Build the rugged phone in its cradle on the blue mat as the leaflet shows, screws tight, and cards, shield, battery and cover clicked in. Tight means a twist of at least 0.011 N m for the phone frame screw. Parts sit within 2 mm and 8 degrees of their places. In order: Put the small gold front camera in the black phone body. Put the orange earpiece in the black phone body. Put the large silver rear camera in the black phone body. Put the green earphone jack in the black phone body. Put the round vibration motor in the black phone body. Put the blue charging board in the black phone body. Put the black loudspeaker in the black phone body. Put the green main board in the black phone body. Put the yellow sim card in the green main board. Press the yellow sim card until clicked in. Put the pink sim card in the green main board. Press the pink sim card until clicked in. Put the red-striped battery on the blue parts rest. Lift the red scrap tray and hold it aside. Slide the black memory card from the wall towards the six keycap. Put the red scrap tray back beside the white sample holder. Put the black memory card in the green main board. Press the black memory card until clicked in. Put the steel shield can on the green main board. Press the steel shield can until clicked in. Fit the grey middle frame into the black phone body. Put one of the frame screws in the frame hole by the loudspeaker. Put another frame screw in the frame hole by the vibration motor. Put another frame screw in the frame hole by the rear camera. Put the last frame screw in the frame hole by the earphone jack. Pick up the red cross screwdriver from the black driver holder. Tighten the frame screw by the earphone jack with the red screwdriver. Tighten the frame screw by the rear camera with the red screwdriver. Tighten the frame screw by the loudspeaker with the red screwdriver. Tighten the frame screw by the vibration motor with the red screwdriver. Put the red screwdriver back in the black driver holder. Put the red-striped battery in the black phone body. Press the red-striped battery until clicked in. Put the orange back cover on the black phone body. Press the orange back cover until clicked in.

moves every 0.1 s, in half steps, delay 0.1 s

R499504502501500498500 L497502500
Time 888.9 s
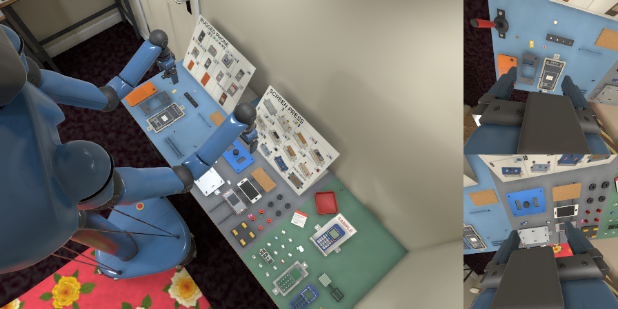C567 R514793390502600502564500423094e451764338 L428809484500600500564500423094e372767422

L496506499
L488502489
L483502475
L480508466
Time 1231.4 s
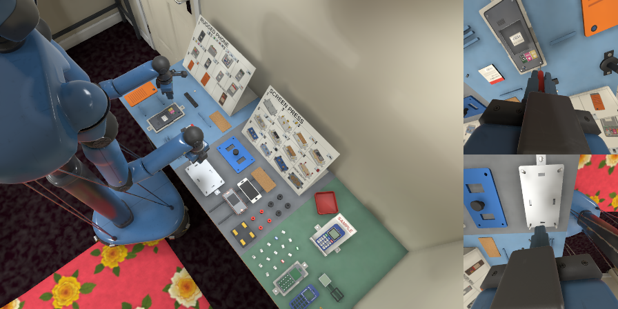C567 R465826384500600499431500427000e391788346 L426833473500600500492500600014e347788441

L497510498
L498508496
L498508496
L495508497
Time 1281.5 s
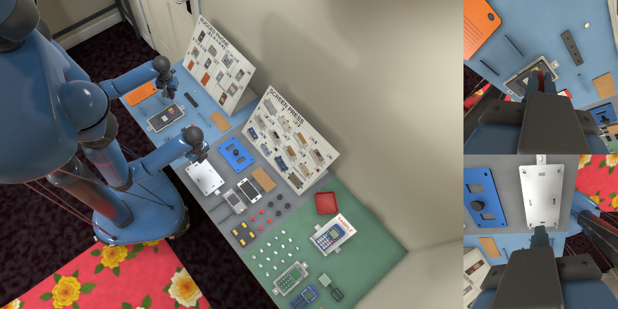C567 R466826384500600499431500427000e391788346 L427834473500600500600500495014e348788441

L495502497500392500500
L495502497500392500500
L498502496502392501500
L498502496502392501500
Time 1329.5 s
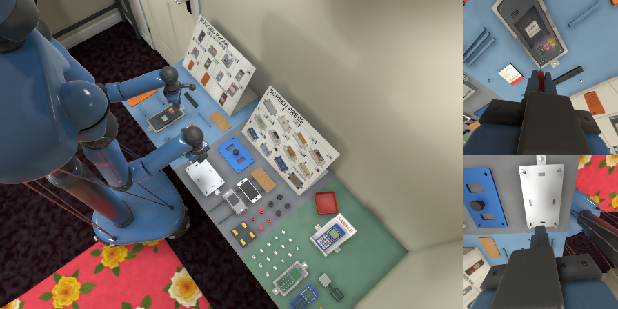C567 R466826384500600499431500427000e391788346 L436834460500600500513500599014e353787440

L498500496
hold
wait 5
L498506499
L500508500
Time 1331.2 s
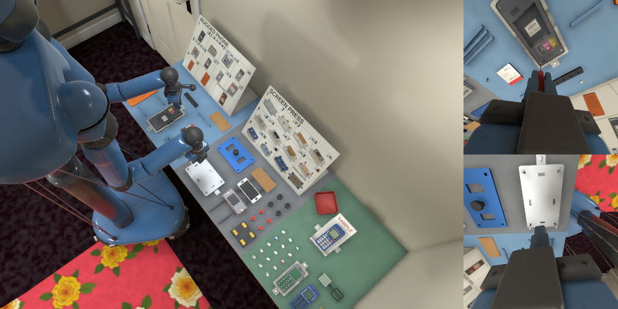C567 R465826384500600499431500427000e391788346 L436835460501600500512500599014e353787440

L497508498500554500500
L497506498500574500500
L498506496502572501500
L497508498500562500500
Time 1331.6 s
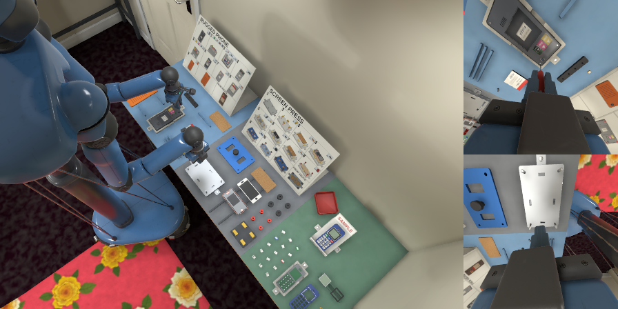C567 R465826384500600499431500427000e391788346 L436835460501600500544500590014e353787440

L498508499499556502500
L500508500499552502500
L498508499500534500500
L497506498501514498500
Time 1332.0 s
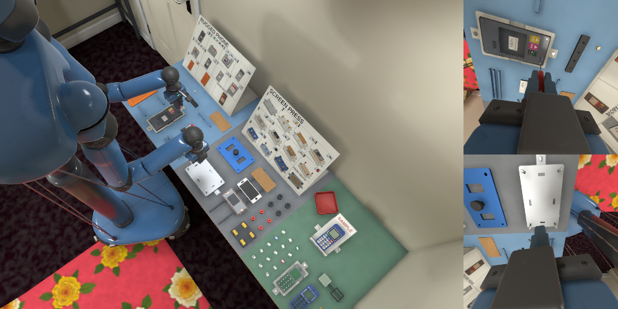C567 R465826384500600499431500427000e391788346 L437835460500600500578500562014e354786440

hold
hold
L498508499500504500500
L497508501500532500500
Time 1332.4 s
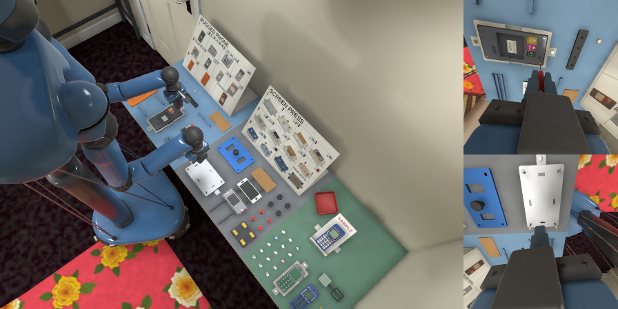C567 R465826384500600499431500427000e391788346 L437835460500600500582500558014e354787440

L497506501500564500500
L494508501501580498500
L496508499503584499500
L496508499502584501500
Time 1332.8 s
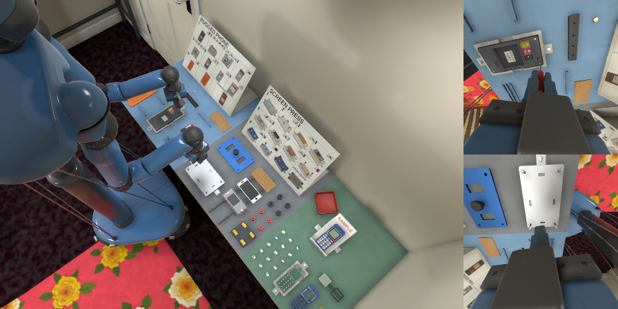C567 R466826384500600499431500427000e391788346 L437835461501600499598499521014e353787440

L496508499502560501500
hold
L494508498502506501500
hold
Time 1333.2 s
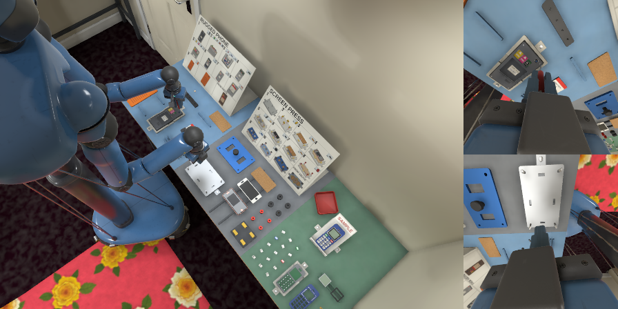C567 R465826384500600499431500427000e391788346 L437835461501600499598499479014e353787440

hold
L496508499501526503500
L497508498501560503500
L495508497502576501500
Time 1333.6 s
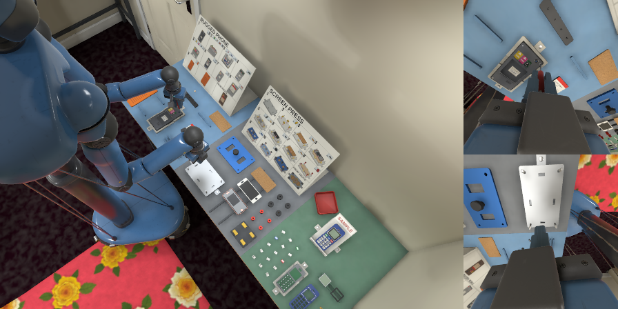C567 R465826384500600499431500427000e391788346 L437835461501600499595499470014e354787440

L495508497502570501500
L496508495502560501500
L496508495502556501500
L497508498500550500500
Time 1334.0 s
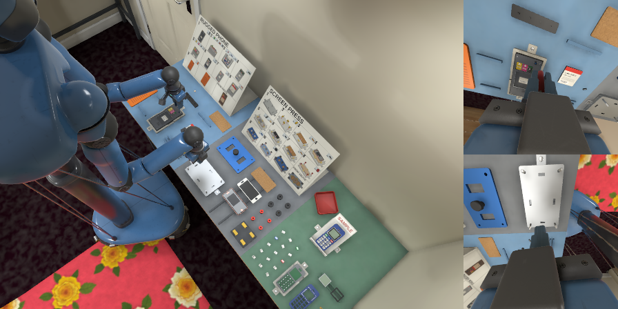C567 R465826384500600499431500427000e391788346 L437835460501600500568499427014e354787440

L497508498500530500500
hold
hold
L497508498500508500500
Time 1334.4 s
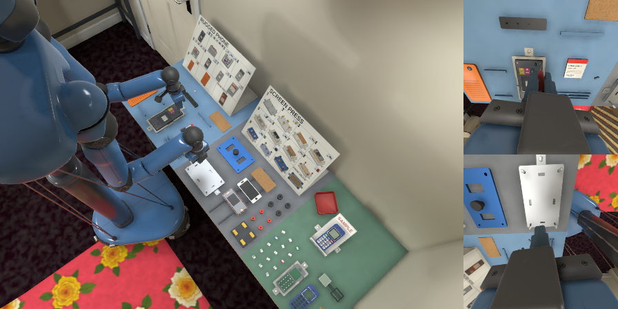C567 R465826384500600499431500427000e391788346 L437835460501600500549500413014e354787440

L497508498500540500500
L498508499500570500500
L498508499500582500500
L498508499500584500500
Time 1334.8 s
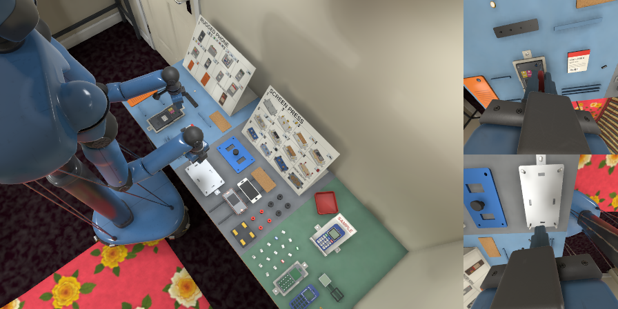C567 R465826384500600499431500427000e391788346 L437835460500600499523499403014e354786440

L499508497503580499500
L498508499501554498500
hold
L498508499501504498500
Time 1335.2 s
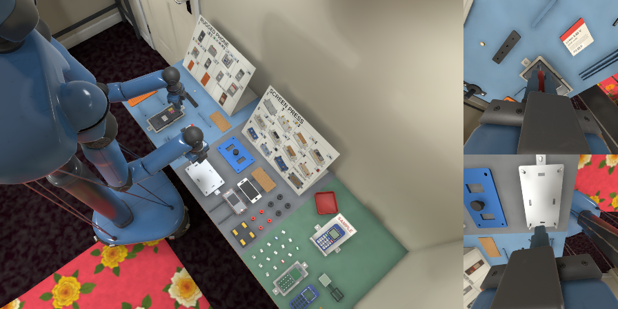C567 R465826384500600499431500427000e391788346 L437835460499600499470499405014e355786440

hold
L498508499501504498500
L498506499501532498500
L496508499501564498500
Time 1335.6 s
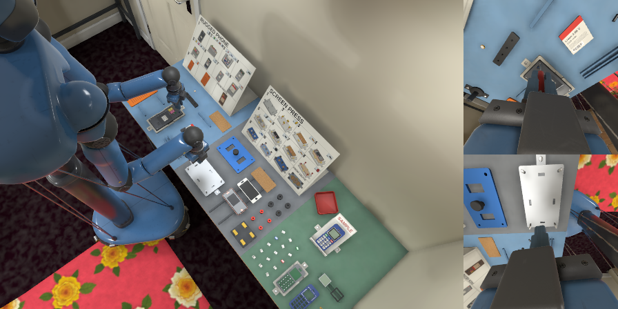C567 R465826384500600499431500427000e391788346 L437835460499600499467499406014e355786440

L496508499501576498500
L494508498501568498500
L495508497503560499500
L497508498502556501500
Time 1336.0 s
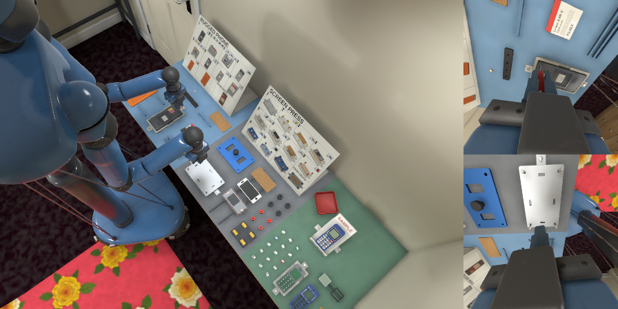C567 R465826384500600499431500427000e391788346 L437835460500600499426500433014e354787440

L495508497500546500500
L495508497500526500500
hold
L497508498
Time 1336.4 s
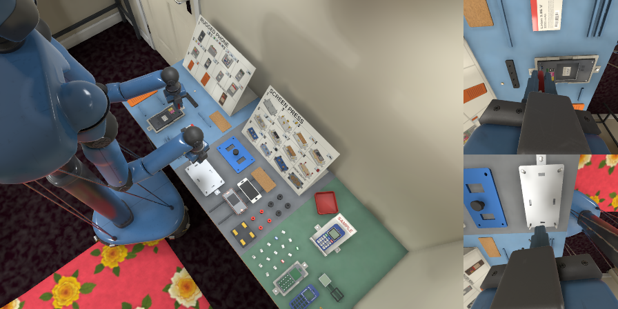C567 R465826384500600499431500427000e391788346 L437835460500600500409500459014e354787440

hold
L497506498500512500500
L495508497500546500500
L495508497500574500500
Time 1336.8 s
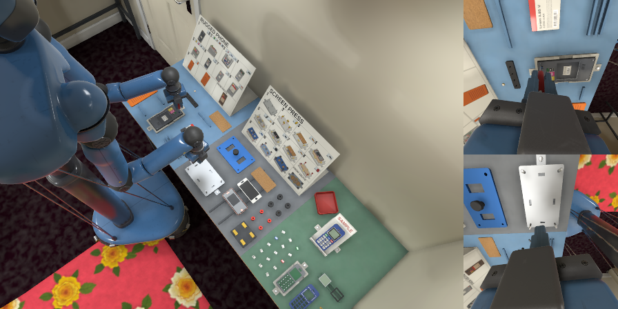C567 R465826384500600499431500427000e391788346 L437835460500600500407500463014e354787440

L495508497500584500500
L497508498500584500500
L498508496500576500500
L498508496500546500500
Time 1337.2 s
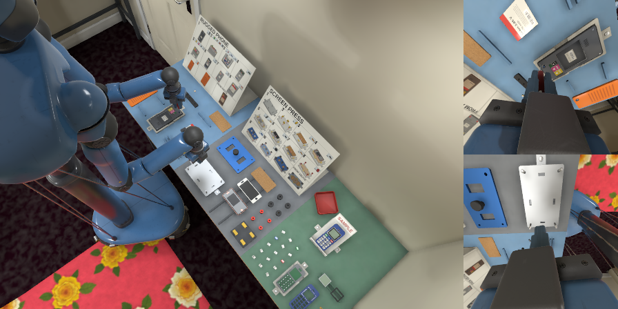C567 R465826384500600499431500427000e391788346 L436835460500600500402500522014e354787440

L498508496500516500500
hold
hold
L498508496500508500500
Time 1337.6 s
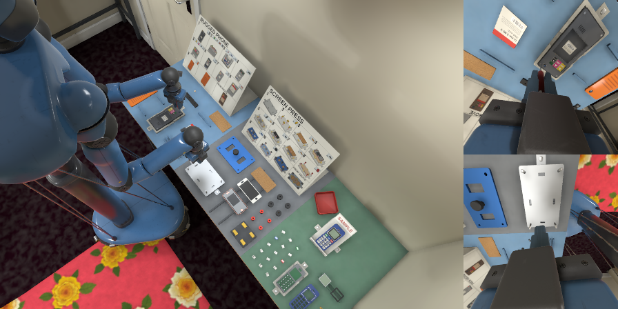C567 R465826384500600499431500427000e391788346 L436835460500600500409500541014e354787440

L498508496500534500500
L498508499500560500500
L497508501498572499500
L496508502498566499500
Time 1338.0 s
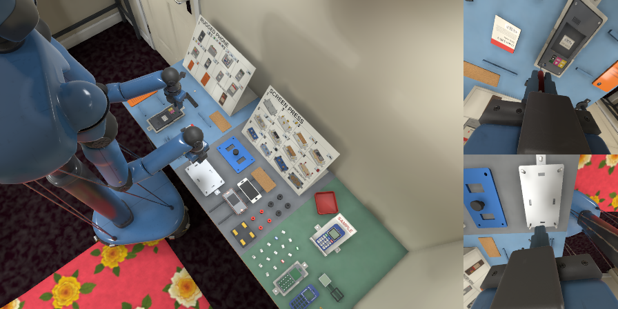C567 R465826384500600499431500427000e391788346 L437835460499600501421499562014e354787440

L496508499501540498500
hold
hold
L497498501500500500500
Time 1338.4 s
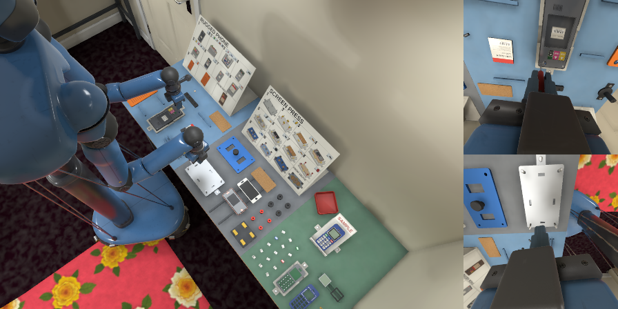C567 R465826384500600499431500427000e391788346 L436836460500600500444500583014e353787440

L497496498
L498494496500492500500
L500496493502452501500
L502498494502410501500
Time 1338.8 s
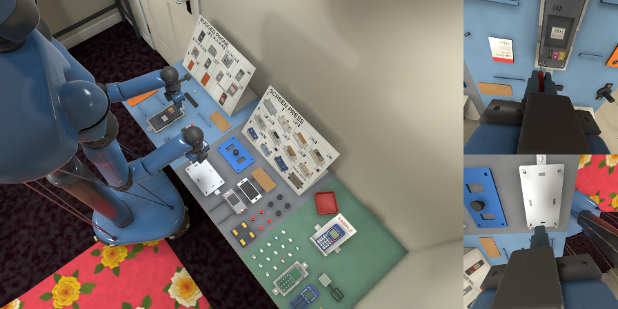C567 R466826384500600499431499427000e391788346 L436835460500600500442500582014e353787440

L498500496500394500500
L498502496500390500500
L499502497500388500500
L501502498500388500500
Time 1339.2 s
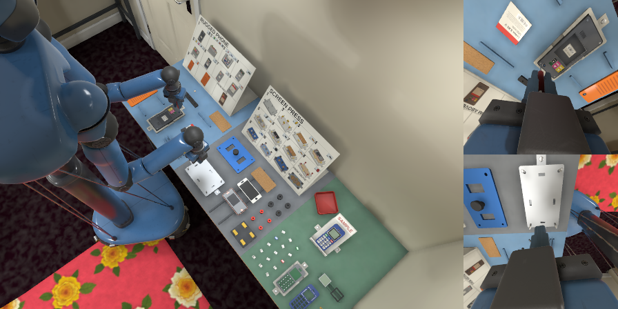C567 R466826384500600499431500427000e391788346 L437834460500600500402500519014e354787440

L498502499500390500500
L498502499500390500500
L498502499500388500500
L498502499500388500500
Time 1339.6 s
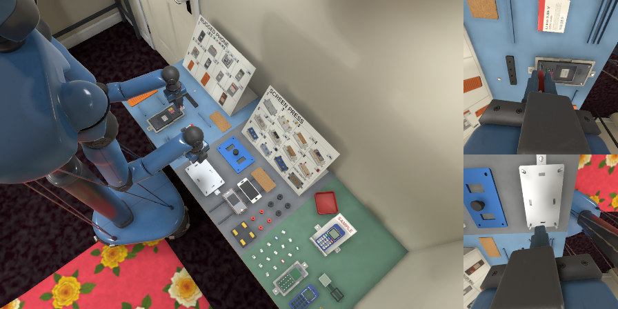C567 R466826384500600499431500427000e391788346 L437834460500600499421500439014e354786440

L499502497502388501500
L499502497502388501500
L498500499500390500500
L498500499500388500500
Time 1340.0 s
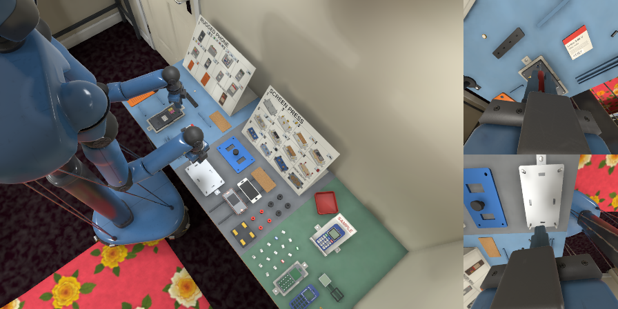C567 R466826384500600499431500427000e391788346 L437834460500600500495500400014e355786440

L496502499500388500500
L496502499500390500500
L496502499500388500500
L494502498501388498500
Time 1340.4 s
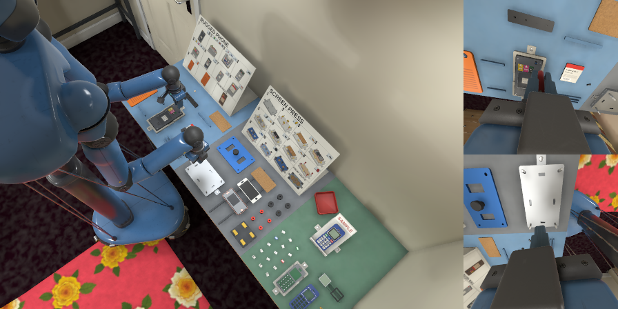C567 R466826384500600499431500427000e391788346 L437834460500600499572500430014e355786440

L494502498501388498500
L497502498500388500500
L497500498500388500500
L497500498500388500500
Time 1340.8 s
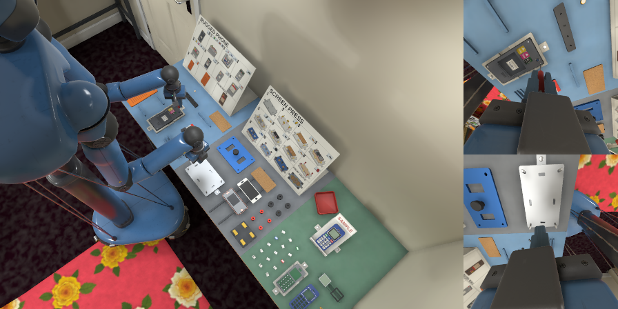C567 R466826384500600499431500427000e391788346 L437834461500600500600500509014e354787440

L495502497500388500500
L496502495500388500500
L498500496500390500500
L499500494502396501500
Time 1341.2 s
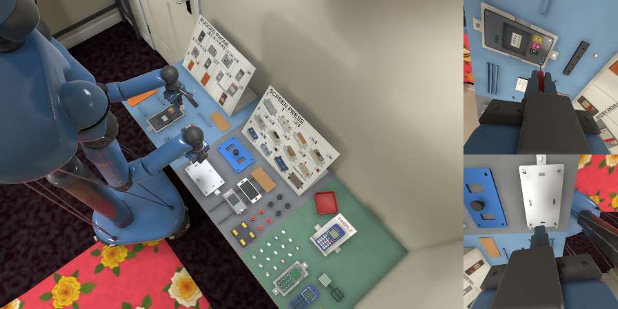C567 R466826384500600499431499427000e391788346 L436834461500600500558500581014e353787440

L498502496502436501500
L497502498500478500500
hold
hold
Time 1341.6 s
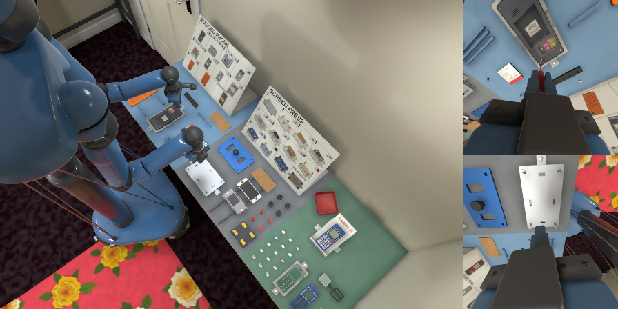C567 R466826384500600499431500427000e391788346 L436834460500600500512500599014e354787440

hold
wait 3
L498504496
L498508496
L498510496
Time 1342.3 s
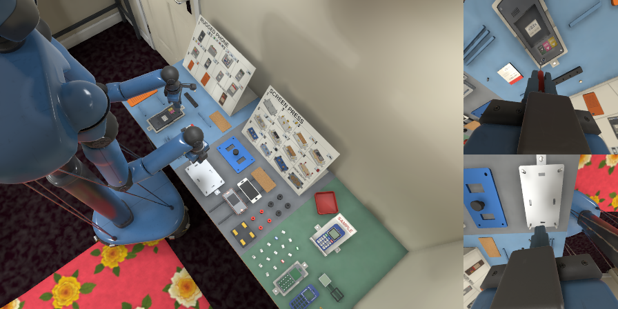C567 R466826384500600499431500427000e391788346 L436835460500600500512500599014e354787440

L498508496
L497508498
L497508498
hold
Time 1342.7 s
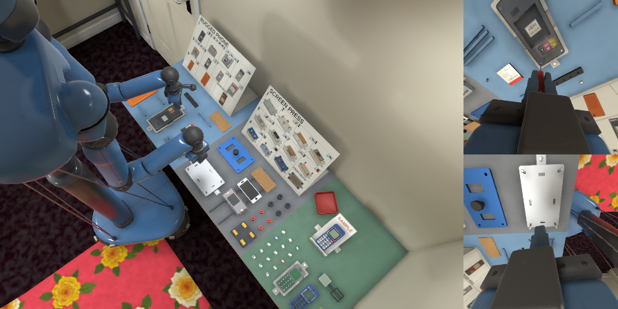C567 R465826384500600499431500427000e391788346 L436835460500600500512500599014e354787440

hold
L497508498500506500500
L496508499500536500500
L496508499500568500500
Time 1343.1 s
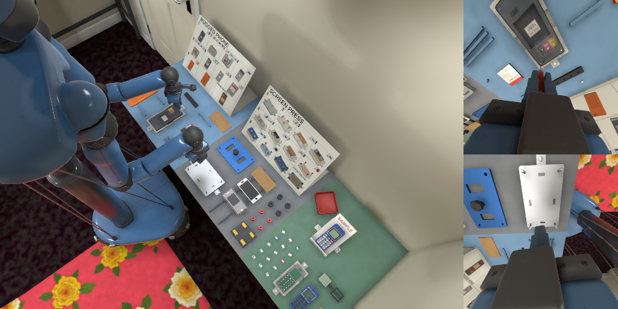C567 R465826384500600499431500427000e391788346 L436835460500600500518500598014e353787440

L496506499500580500500
L497506498502584501500
L497506498502584501500
L495508497500556500500
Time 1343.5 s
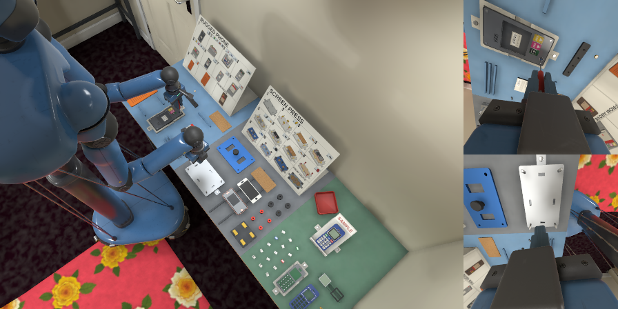C567 R465826384500600499431500427000e391788346 L436835460501600500571499571014e353787440

hold
L495508497499504502500
hold
L495508497499504502500
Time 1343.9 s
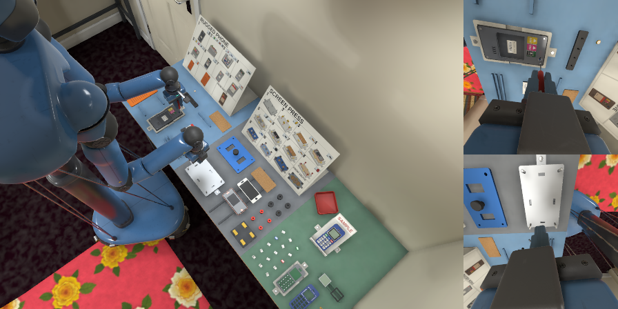C567 R465826384500600499431500427000e391788346 L436835460501600500581499558014e353787440

L497508498499530502500
L498508496501562503500
L499508494502580501500
L498508496500584500500
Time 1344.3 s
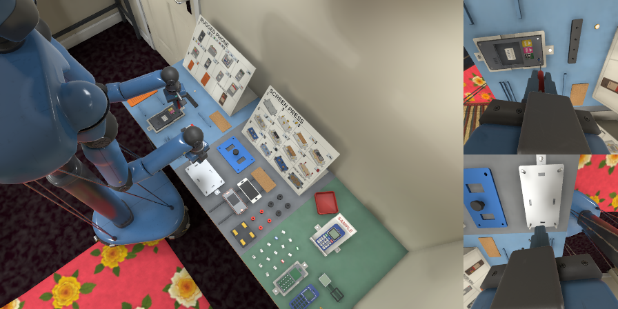C567 R465826384500600499431500427000e391788346 L437835460500600501595499530014e353787440

L499508497499584502500
L499508497499562502500
L499508497499528502500
L498508496500508500500
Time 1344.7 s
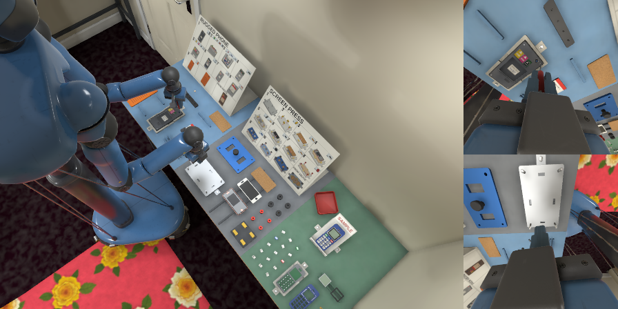C567 R465826384500600499431500427000e391788346 L437835460500600500598500480014e354787440

hold
hold
L497506498498522499500
L497506498498558499500
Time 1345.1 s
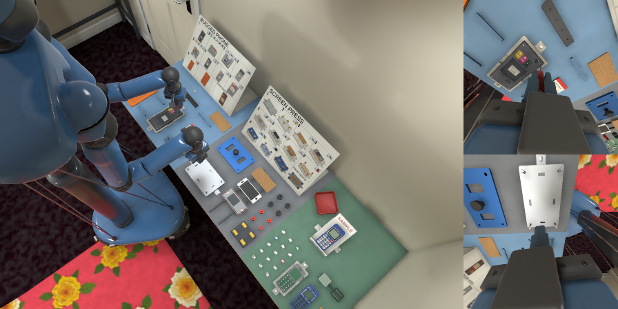C567 R465826384500600499431500427000e391788346 L437835460500600501597500476014e354787440

L497506498500578500500
L498508499499584502500
L497508498499584502500
L494508498500568500500
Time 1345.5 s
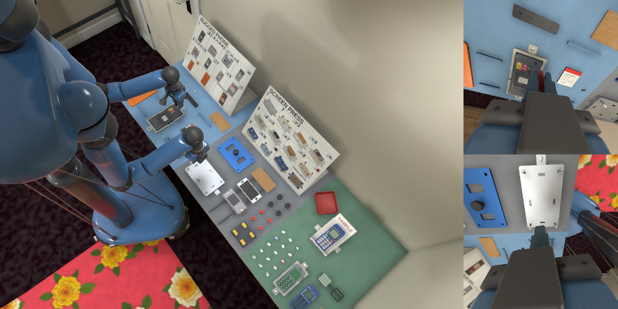C567 R465826384500600499431500427000e391788346 L437835461500600499568499427014e354786440

L495508497502536501500
hold
hold
hold
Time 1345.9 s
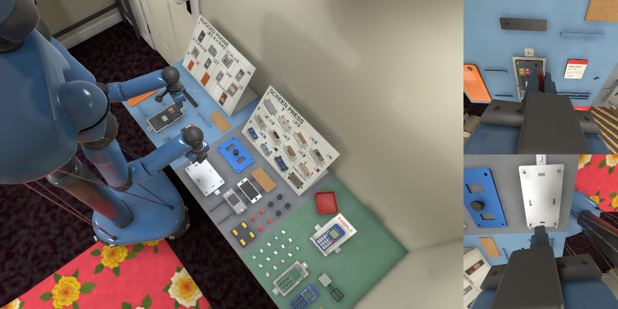C567 R465826384500600499431500427000e391788346 L437835460500600500550500413014e354786440

L494508498500516500500
L492508497500550500500
L493508496500576500500
L494508494501584503500
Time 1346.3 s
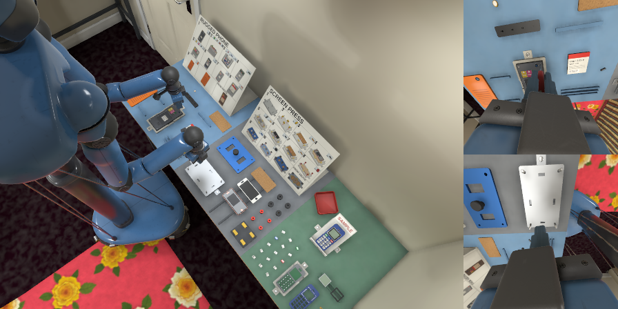C567 R465826384500600499431500427000e391788346 L437835460501600500527499404014e354787440

L494508494501584503500
L494508494499574502500
L496504495500542500500
L496504495500514500500
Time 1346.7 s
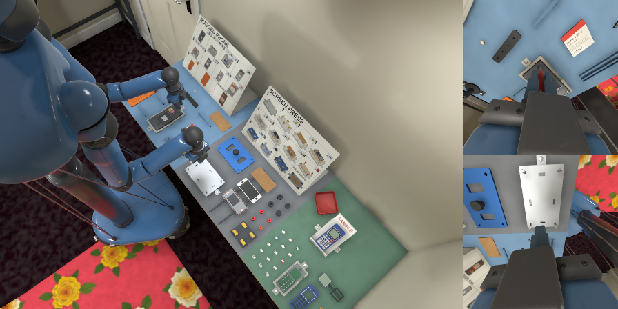C567 R466826384500600499431500427000e391788346 L437836460500600500471500404014e354787440

hold
hold
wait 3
L495506497499520502500
L495506497499554502500
